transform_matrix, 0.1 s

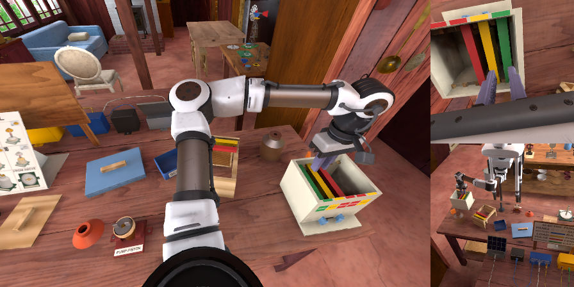R 507 -374 197, 0 0 -100, -6 100 0, 21. Base. Camera 250 -14 600, 70 -12 -70, -17 -99 0
matrix: -0.998 -0.056 0.001 0.507 -0.056 0.998 -0.001 -0.374 -0.001 -0.002 -1.000 0.197; gripper: 0.021
base: 0.000 0.000 0.000

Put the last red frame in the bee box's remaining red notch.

matrix: -0.976 -0.220 0.002 0.535 -0.220 0.976 -0.001 -0.337 -0.001 -0.002 -1.000 0.207; gripper: 0.024
